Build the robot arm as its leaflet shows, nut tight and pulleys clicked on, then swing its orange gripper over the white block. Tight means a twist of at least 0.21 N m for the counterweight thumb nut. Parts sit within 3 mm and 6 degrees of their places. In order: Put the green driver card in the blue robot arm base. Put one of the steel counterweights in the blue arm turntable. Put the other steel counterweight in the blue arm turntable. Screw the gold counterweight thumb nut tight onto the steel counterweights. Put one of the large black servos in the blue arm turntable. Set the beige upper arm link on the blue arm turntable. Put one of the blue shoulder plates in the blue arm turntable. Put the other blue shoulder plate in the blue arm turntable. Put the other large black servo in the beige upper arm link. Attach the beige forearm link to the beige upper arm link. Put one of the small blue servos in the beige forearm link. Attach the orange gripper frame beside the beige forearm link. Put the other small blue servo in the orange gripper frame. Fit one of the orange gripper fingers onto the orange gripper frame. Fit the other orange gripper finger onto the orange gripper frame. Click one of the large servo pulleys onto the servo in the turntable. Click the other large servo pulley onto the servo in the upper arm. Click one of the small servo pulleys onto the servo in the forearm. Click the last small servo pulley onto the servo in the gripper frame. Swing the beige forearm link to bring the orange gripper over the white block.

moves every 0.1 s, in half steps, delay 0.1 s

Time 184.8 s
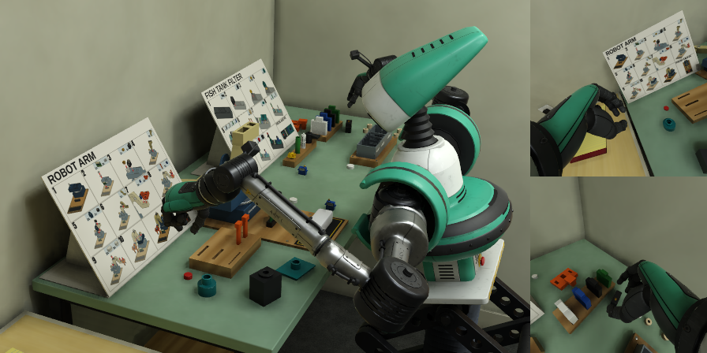C524 R577696853456590508509496599030t515516624i515577625m506543575r490540567l479539559e631664747 L465666567494595531591518462013t515467624i524440626m506439625r490460566l478461559e554662503

R506558519496510497500
R503534506
R500512502500502498500
hold
hold
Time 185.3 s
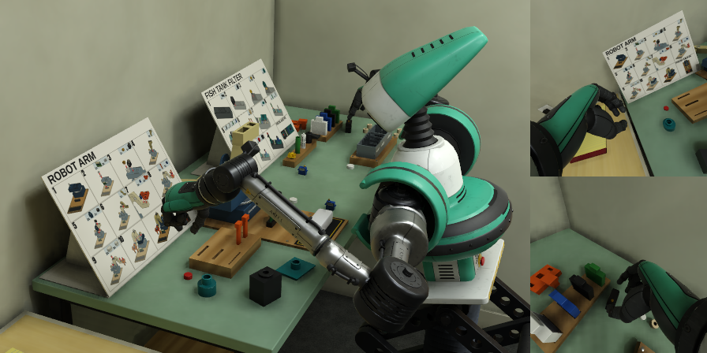C524 R579708858458590508517499599030t515516624i515577625m506543575r490540567l479539559e620668749 L465666567494595531591518462013t515467624i524440626m506439625r490460566l478461559e554662503

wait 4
R500498500
hold
hold
hold
R500512500
R500524500500502502500
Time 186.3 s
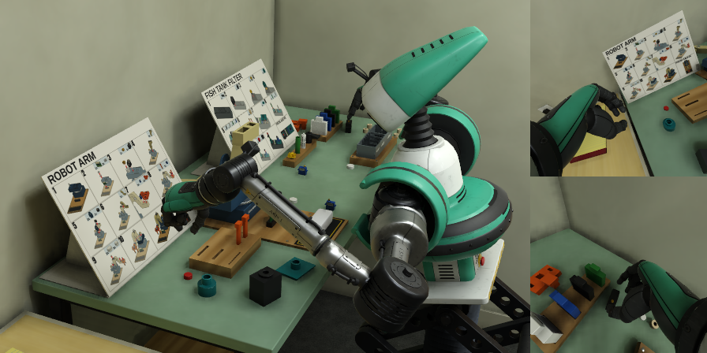C524 R579708858459591508517499599030t515516624i515577625m506543575r490540567l479539559e620668749 L465666567494595531591518462013t515467624i524440626m506439625r490460566l478461559e554662503

R500532500
R502528500
R500522500
R500516500
hold
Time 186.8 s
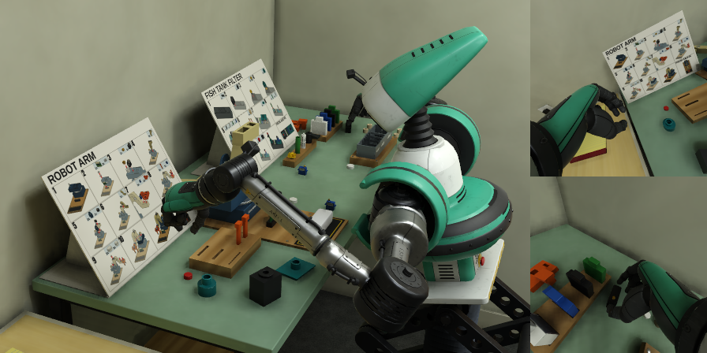C524 R579715858458590508518499598030t515516624i515577625m506543575r490540567l479539559e620670749 L465666567494595531591518462013t515467624i524440626m506439625r490460566l478461559e554662503

hold
R500500500
Rt500505500i500496500
hold
Ri500496500
Rt500504500i500496500
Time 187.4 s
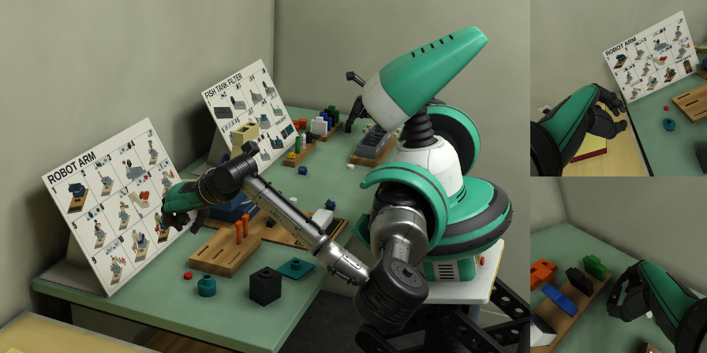C524 R579716858458590508518499598025t515519624i515575625m506543575r490540567l479539559e619671749 L465666567494595531591518462013t515467624i524440626m506439625r490460566l478461559e554662503

Ri500496500
Rt500499500i499500500r500500499
Rt500503499i500495499m500500499
Rt500508499i501491499m500500497r500500497l500500498
Rt500511498i501489498r500500497l500500497
Rm500500497r500500497
Rt500512498i501488497m500500497r500500497l501500497
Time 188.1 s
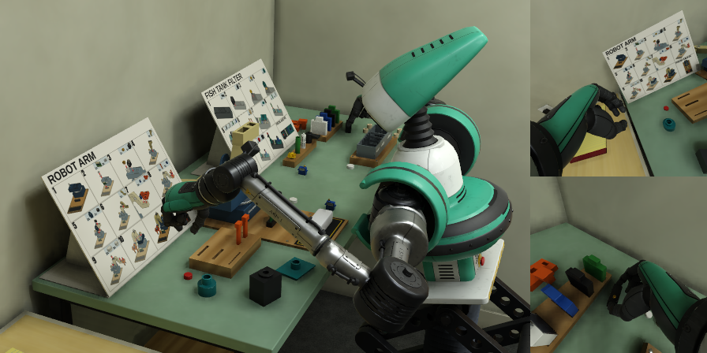C524 R579716858458590508518499598022t515521624i515573626m506543572r490540564l479539557e619671749 L465666567494595531591518462013t515467624i524440626m506439625r490460566l478461559e554662503

Rt501512498m500500497r500500497
Rm500500497r500500497l501501498
Rm500500497r500500497l500500498
hold
R502494500m500500497r500501497l500500498
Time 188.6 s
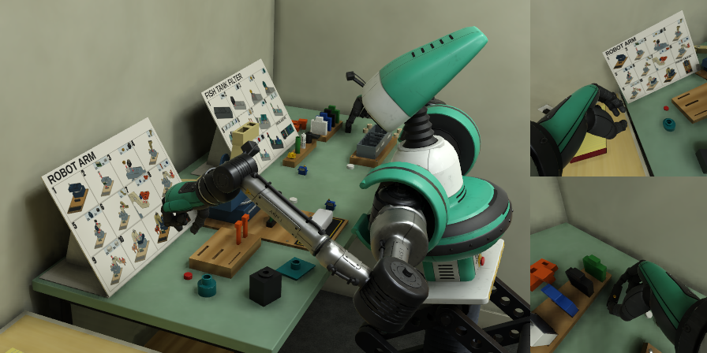C524 R579716858458590508518499598022t516521624i515573625m506544567r491540559l479540554e619671749 L465666567494595531591518462013t515467624i524440626m506439625r490460566l478461559e554662503

R505472497
R511444495502500502500
R524416489503500505500m500501498r499501499l500501499
R537400483503500506500
R545392480505500511500
